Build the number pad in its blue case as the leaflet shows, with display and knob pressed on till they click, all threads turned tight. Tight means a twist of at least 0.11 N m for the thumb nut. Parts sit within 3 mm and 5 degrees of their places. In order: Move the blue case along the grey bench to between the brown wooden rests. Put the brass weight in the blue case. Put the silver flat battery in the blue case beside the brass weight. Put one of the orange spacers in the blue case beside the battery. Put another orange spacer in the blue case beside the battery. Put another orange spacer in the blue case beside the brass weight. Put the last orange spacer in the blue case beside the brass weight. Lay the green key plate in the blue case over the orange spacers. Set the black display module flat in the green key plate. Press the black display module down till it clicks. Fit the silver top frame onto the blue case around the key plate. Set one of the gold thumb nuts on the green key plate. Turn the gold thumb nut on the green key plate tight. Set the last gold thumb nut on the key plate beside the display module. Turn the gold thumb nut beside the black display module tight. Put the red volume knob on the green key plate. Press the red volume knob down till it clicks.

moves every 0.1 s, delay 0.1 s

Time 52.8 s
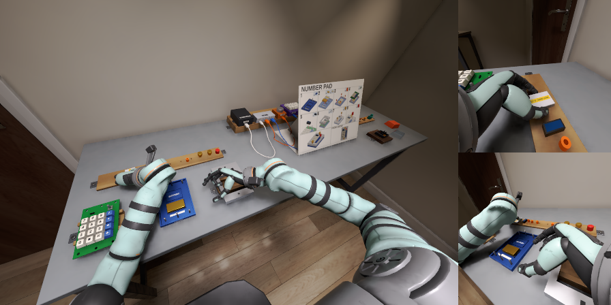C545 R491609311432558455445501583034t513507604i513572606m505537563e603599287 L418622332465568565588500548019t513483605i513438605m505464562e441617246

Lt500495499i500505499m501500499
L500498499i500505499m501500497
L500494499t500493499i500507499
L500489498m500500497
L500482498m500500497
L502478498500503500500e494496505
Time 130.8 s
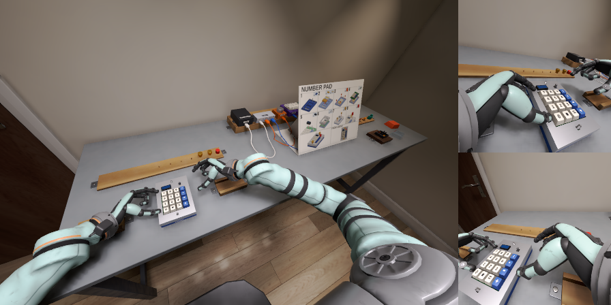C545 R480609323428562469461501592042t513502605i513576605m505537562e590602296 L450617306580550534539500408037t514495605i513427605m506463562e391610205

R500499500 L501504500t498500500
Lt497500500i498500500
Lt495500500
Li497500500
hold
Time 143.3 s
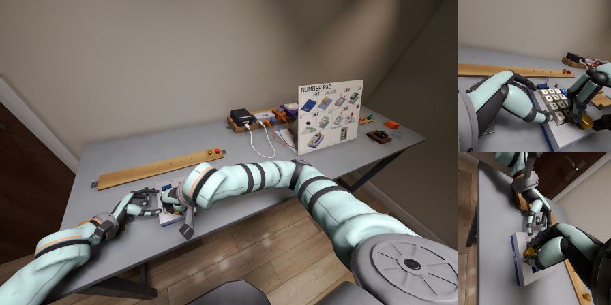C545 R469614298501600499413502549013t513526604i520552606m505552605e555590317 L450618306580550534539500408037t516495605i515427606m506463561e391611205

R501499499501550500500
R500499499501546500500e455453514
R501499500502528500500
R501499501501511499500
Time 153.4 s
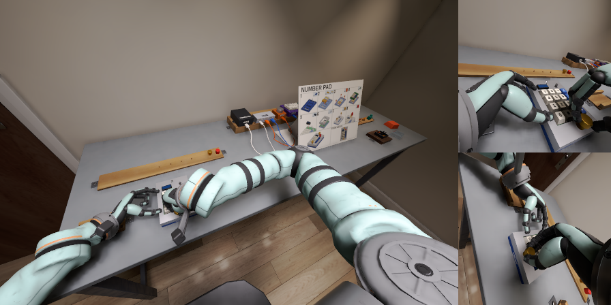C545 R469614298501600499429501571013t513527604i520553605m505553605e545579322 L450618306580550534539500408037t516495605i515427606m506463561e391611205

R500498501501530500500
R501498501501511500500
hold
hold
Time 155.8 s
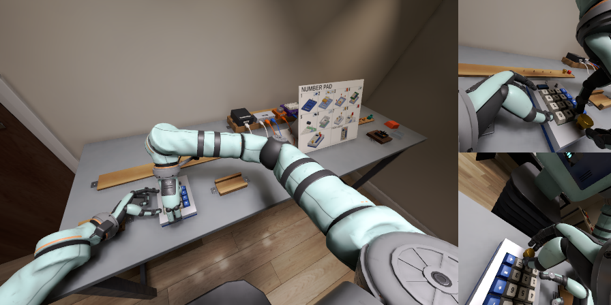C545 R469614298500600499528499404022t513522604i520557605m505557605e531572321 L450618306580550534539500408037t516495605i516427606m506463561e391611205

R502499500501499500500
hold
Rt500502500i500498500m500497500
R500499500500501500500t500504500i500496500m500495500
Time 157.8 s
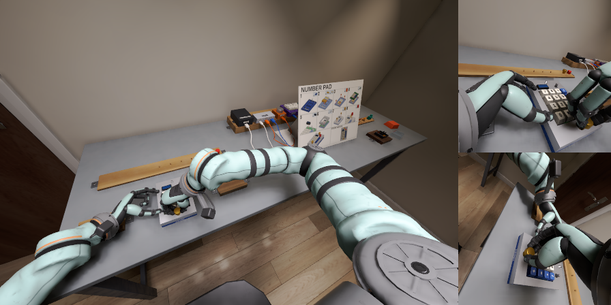C545 R469614298501600499402501518012t512527604i520553605m505552605e559581321 L450618306580550534539500408037t516495605i516427606m506463561e391611205

R500499500501553500500
R500499500501553499500
R500499500501549499500
R500498500502530500500
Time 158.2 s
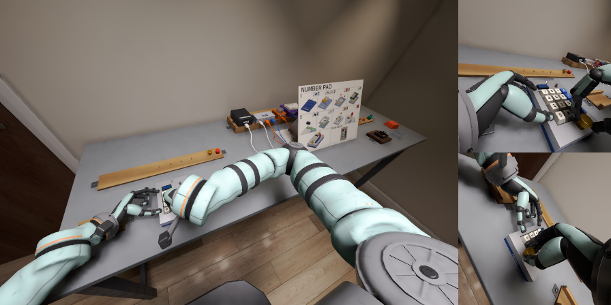C545 R469614298500600498437502577012t513527604i520553605m505551605e545578322 L450618306580550534539500408037t516495605i515427606m506463561e391611205

hold
R501499501501502499500
Rt500506499i500497499m501497499
Rt500507498
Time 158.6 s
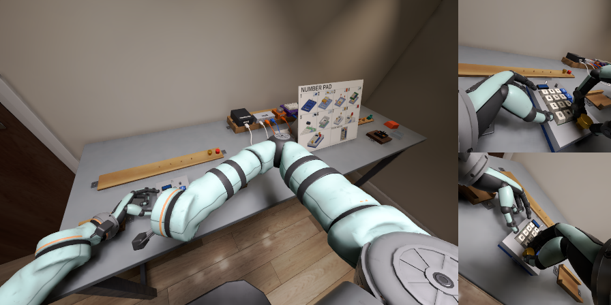C545 R469614298500600500460500591012t513526604i520552605m505551605e537572322 L450618306580550534539500408037t516495605i515427606m506463561e391611205

R501499500500499500500t500506498
R501499500500495500500t500503500i500499500m499499500
R500499500500490500500t500500499i499501500m499500500
R500499500500481500500t500499500i499502500m499501500
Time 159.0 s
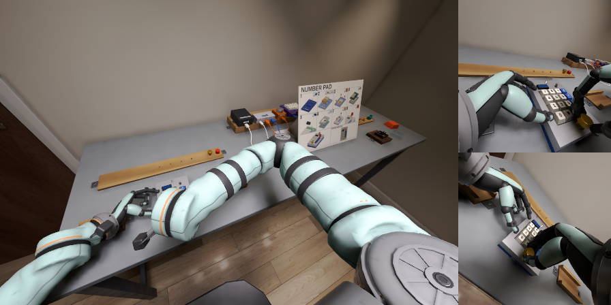C545 R469614298500600500457500590013t513526604i520552605m505551605e538573322 L450618306580549534539500408037t516495605i516427606m506463561e391611205

R501499499500470500500t500499500i500503500m500502500
R501499499499460500500t500498500i500503500m500503500
R501499500499453500500m500503500
R501499500500449501500
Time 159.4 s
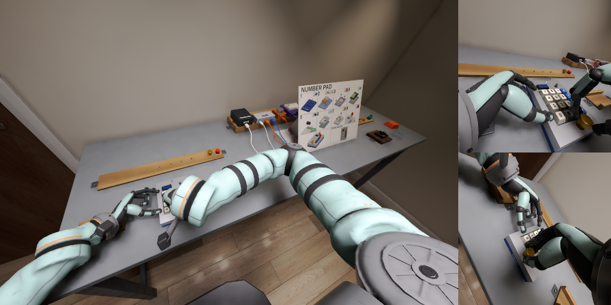C545 R469614298502600499418502557018t513523604i520555605m504554605e554581321 L450618306580550534539500408037t516495605i516427606m506463561e391611205

R501499500500449501500i500501500m500502500e526502498
R500499500500449501500t500499500
R500499500499449501500m501502500
R500498500499449500500e491497502
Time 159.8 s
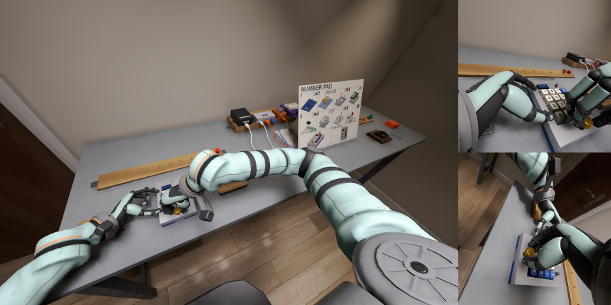C545 R469614298501600501402501483021t513522604i520557605m504556605e561580321 L450618306580550534539500408037t516495605i516427606m506463561e391610205

R500498500499449500500
R500499500499449500500
R500499499500449500500
R500499499500449500500
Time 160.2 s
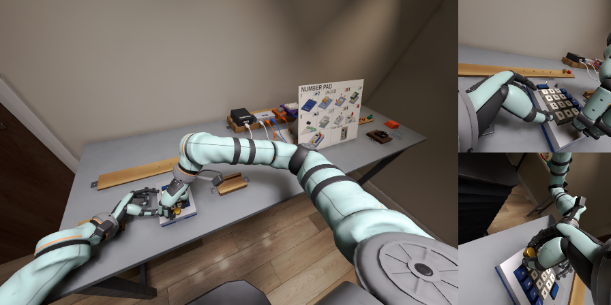C545 R469614298501600500434500425022t513522604i520557605m505557605e553579322 L450618306580550534539500408037t516495605i515427606m506463561e391611205

R500498499499449500500
R501498499500449500500
R501499500500453500500
R500499500500471500500
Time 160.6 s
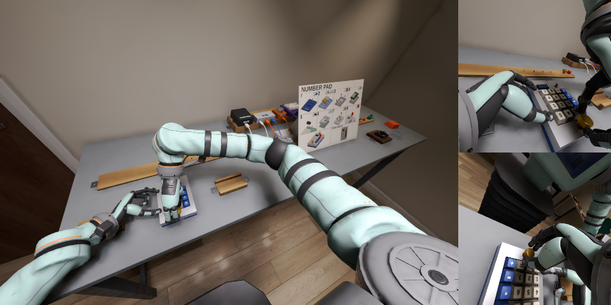C545 R469614298500600499515499401022t513522604i520557605m505557605e532572321 L450618306580550534539500408037t516495605i516427606m506463561e391611205

R500499500501490500500
hold
R502499500
Rt500502500i500498500m500497500
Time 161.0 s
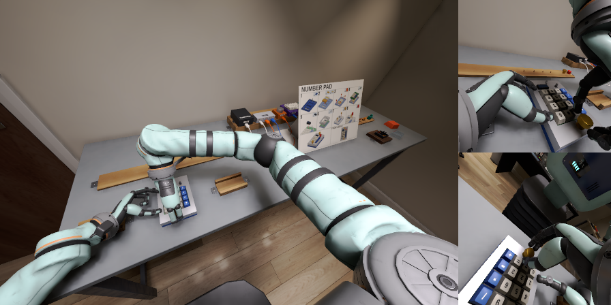C545 R469614298501600500532500405022t513522604i520557605m505557605e530571321 L450618306580550534539500408037t516495605i516427606m506463561e391611205

R501499500500501500500t500505500i500496500m500495500
R501499500500502500500i500496500m500495500
R501499499500503500500t500501500i500499500m500499500
R501499499500505500500t500505499i500498500m500498499
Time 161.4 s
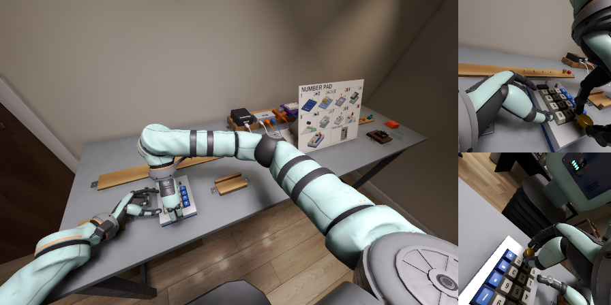C545 R469614298501600500530500405016t513525604i520553605m505553606e531571321 L450618306580550534539500408037t516495605i516427606m506463561e391611205

R501499500500513500500t501510497i500496499m500496498
R501499500500524500500t501512497m500495498e518512501
R501499499500537500500t501512497i499495499m500494498
R501499499500547500500i499495498
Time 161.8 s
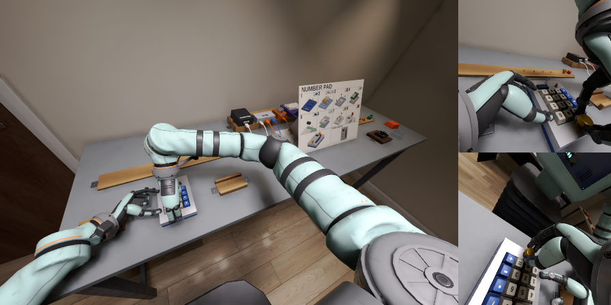C545 R469614298501600500502500400013t512526604i520552605m506553605e539576321 L450618306580549534539500408037t516495605i516427606m506463561e391611204

R501499500500551500500
R501499500500552501500t502512496
R501499500500552501500m499494498e536506498
R501499500500552500500
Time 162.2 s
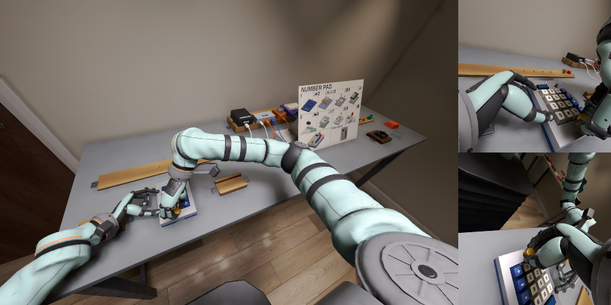C545 R469614298501600500439501421013t512527604i520552605m506552605e552579322 L450618306580550534539500408037t516495605i516427606m506463561e391611205

R500499499500552500500e520500498
R500499499500552500500
R500499499500552500500e498503499
R500499500501552500500
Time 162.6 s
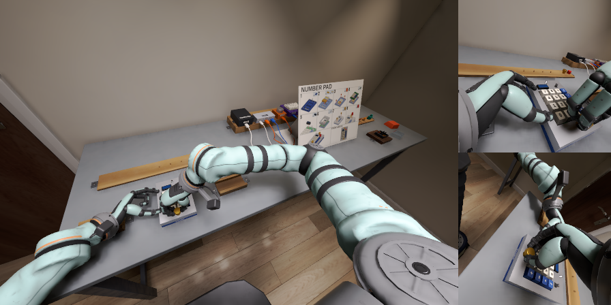C545 R469614298501600500400501498012t512527604i520552605m505552605e560579321 L450618306580550534539500408037t516495605i515427606m506463561e391611205

R500499500501553500500
R500499500501553500500
R500499500500553499500
R500498500501549499500
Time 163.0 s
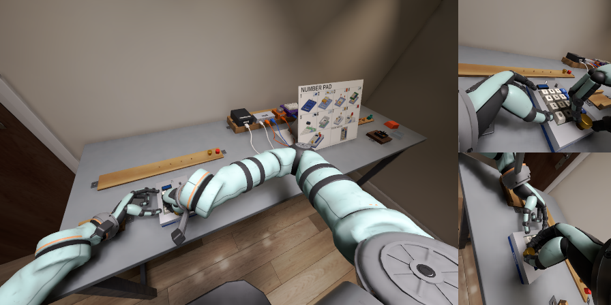C545 R469614298500600499422501563012t512527604i520552605m505552605e551579322 L450618306580550534539500408037t516495605i515427606m506463561e391611205

R500498501502530499500
hold
hold
hold
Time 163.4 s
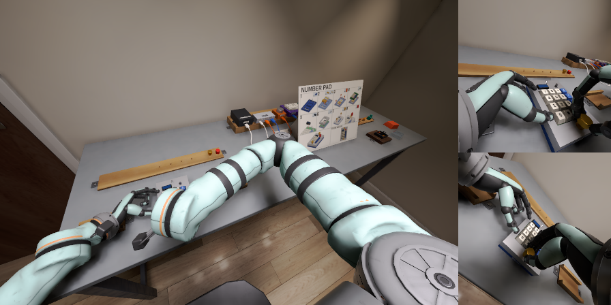C545 R469614298500600500459500591012t512527604i520552605m505552605e537572323 L450618306580549534539500408037t516495605i516427606m506463561e391611205

R501498500500496500500t502508498i499496499m500496498
R501498500500490500500t501503500i500499500m500499500
R501499500500480500500t500499500i500501500m500501500
R501499500500470500500t499499500i500501500m500502500
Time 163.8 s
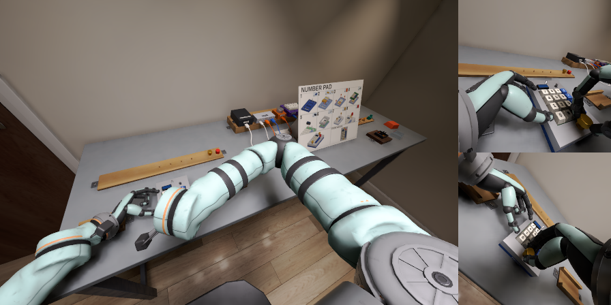C545 R469614298500600500449501586014t513526604i520552605m505552605e542576322 L450618306580549534539500408037t516495605i516427606m506463561e391611205

R501499500500461500500t499498500i500502500m500502500
R501499500500453500500t499498500i500502500m500503500
R501499500500449500500i500502500e536506497
R501499500499449501500m500502500
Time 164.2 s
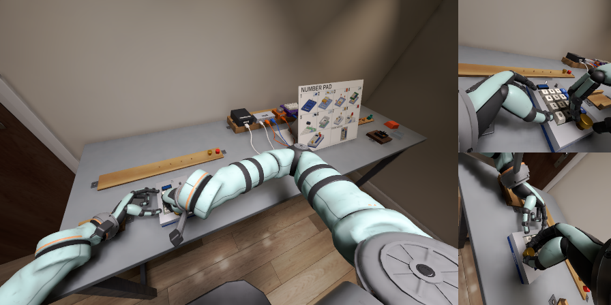C545 R469614298501600500408501540018t513524604i520555605m505555605e558581321 L450618306580550534539500408037t516495605i516427606m506463561e391611205

R501499500499449501500t500499500m500502500
R500499500499449500500t500499500i500501500
R500499500499449500500e489498502
R500498499499449500500i500501500
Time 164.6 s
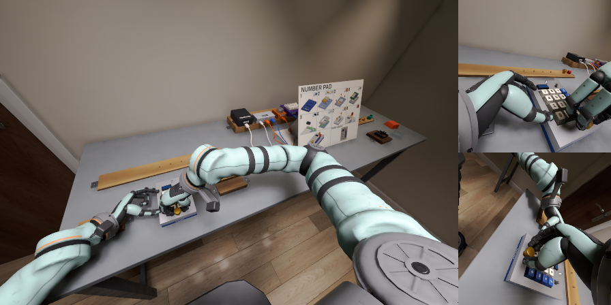C545 R469614298501600500407501464021t512523604i520556605m505557605e559579321 L450618306580550534539500408037t516495605i516427606m506463561e391611205

R500498499499449501500
R500499500499449501500t500499500
R500499500500449500500
R500499499500449500500
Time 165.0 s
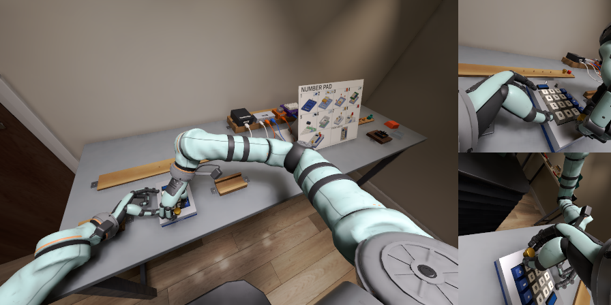C545 R469614298500600499450500413022t512522604i520557605m505557605e550578322 L450618306580550534539500408037t516495605i516427606m506463561e391611205

R501498499500449500500
R501498500500453500500
R500499500501471500500
R501499499501490500500
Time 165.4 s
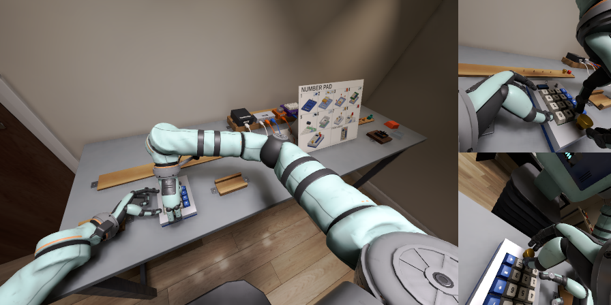C545 R469614298500600499528499404023t512522604i520557605m505557605e531571321 L450618306580549534539500408037t516495605i516427606m506463561e391611205

hold
hold
R500499500500501500500t500503500i500498500m500497500
R500499500500502500500t500505500i500496500m500495500
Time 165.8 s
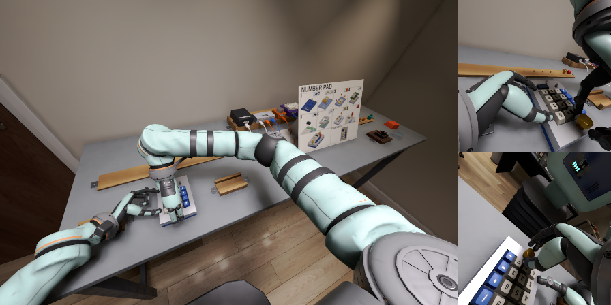C545 R469614298500600499532499405022t512522604i520557605m505557605e530571321 L450618306580550534539500408037t516495605i516427606m506463561e391611205

R501499500500503500500
R501499500501506500500t500501500i500501500m500499500
R501499500501514500500t501504499i499500500m500499499
R501499499500523500500t501509497i499498499m500497498e518512502
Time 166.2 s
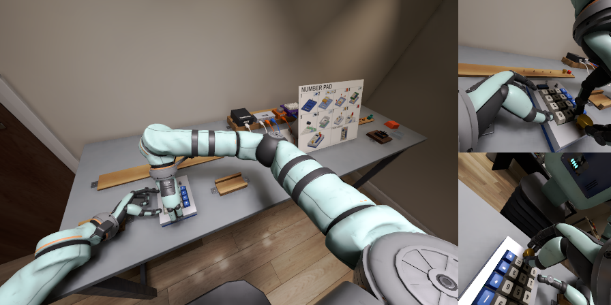C545 R469614298500600500524500403017t512524605i520554605m505553605e533572321 L450618306580549534539500408037t516495605i516427606m506463561e391611205

R502499500500536500500t501506499i500498500m500498499
R501499500500547500500t501505498
R501499499500552500500t502506498i500498499m500498499
R502499499500553500500t502507498m500497499
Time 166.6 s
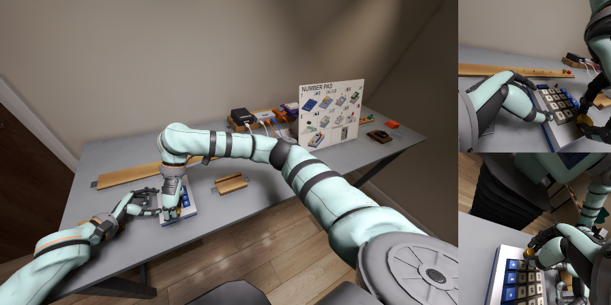C545 R469613298501600501475501403014t512526604i520553605m505553605e544576322 L451618305580549534539500408037t516495605i516427606m506463561e391611204

R501499499500552501500t502508498i499497499m500496499
R501499500500552501500t503509497i499496499m500496498e530503497
R501499499500552500500
R501499499500552500500t502509498i499495499m500495498e511501498
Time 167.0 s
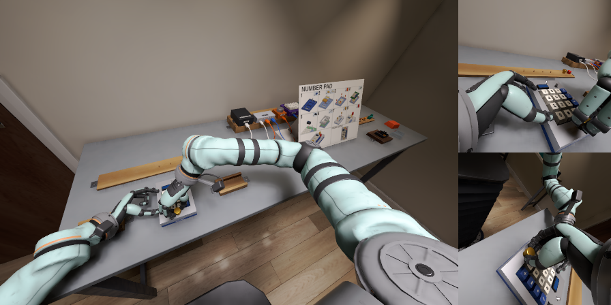C545 R469614298501600501413501450013t512527604i520553605m505553605e559578322 L450618306580550534539500408037t516495605i516427606m506463561e391611204

R501499499500553501500
R500499499500553501500
R500499500500553500500
R500499500501553499500
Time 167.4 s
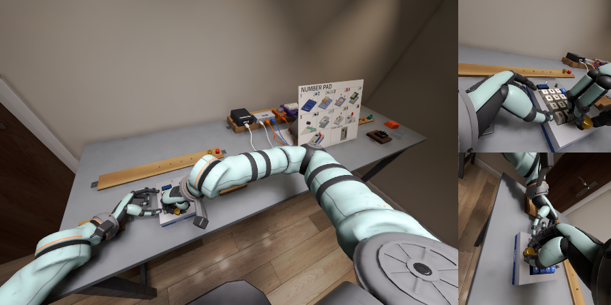C545 R469614298501600499407501537013t512528604i519553605m505553604e555578322 L450618306580550534539500408037t516495605i516427606m506463561e391611205

R500499500501553499500
R500498500502548500500
R500498500502530500500
hold
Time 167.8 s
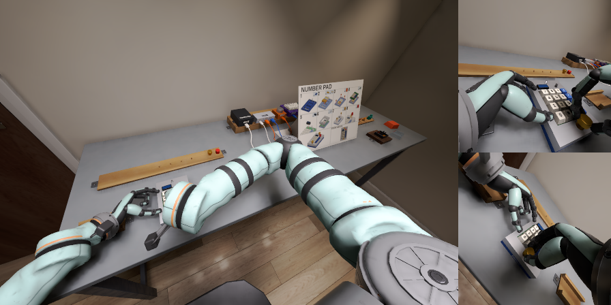C545 R469614298500600499455500589013t512527604i519553605m505552604e538571323 L450618306580549534539500408037t516495605i516427606m506463561e391611205

hold
hold
R501499501500496500500t501508498i500496499m500497499
R501499500500490500500t500503500i500499500m500499500e512514499
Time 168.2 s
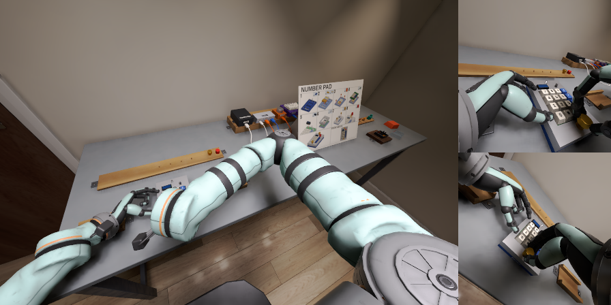C545 R469614298500600500459500591013t512527604i519553605m505552604e537570323 L450618306580550534539500408037t516495605i516427606m506463561e391611205

R501499500500480500500t500499500i500501500m500501500
R501499500500471500500i500502500m500502500
R501499500500461500500t500498500i500502500m500502500
R501499500500453500500t500498500i500502500m500503500
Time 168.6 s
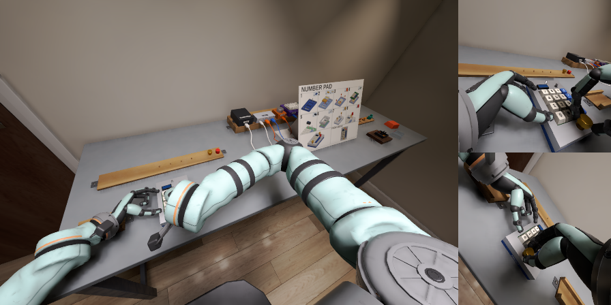C545 R469614298501600499429501571016t513525605i520554605m505553605e550579322 L450618306580550534539500408037t516495605i516427606m506463561e391611205

R501499500500449501500
R500499500499448501500t500498500
R500499500499449500500
R500499500499449501500t500498500i500501500m500501500e502497501
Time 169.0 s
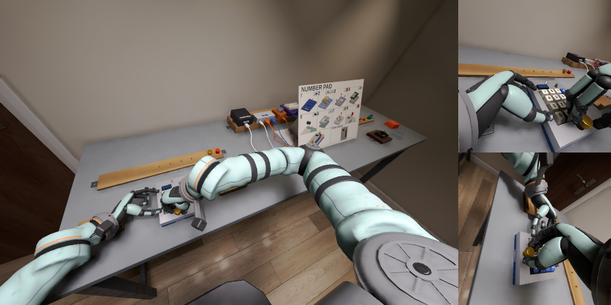C545 R469614298502600500400502502020t513523605i520556605m505556605e561578322 L450618306580550534539500408037t516495605i516427606m506463561e391611205

R500498500499449501500
R500498500499449500500m500501501e480500501
R500499500500449500500
R500499499500449501500
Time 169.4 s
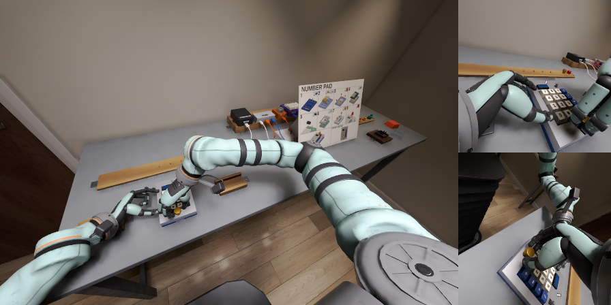C545 R469614298501600500421501439022t513522605i520557605m505557605e557578322 L450618306580550534539500408037t516495605i516427606m506463561e391611205

R500499499499449500500
R500498499500449500500
R500498499500450500500
R501499499500453500500
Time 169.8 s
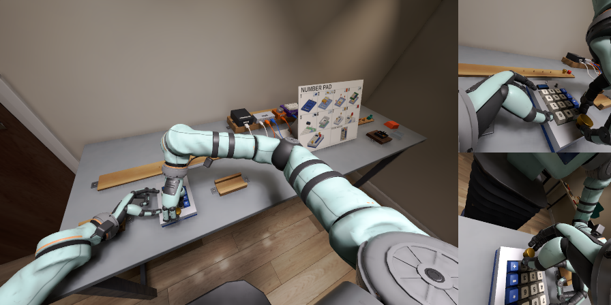C545 R469614298500600500487500401023t513522605i520557605m505557606e541575322 L450618306580550534539500408038t516495605i516427606m506463561e391611205

R501499500501471500500
R500498500501490500500
hold
R501499500
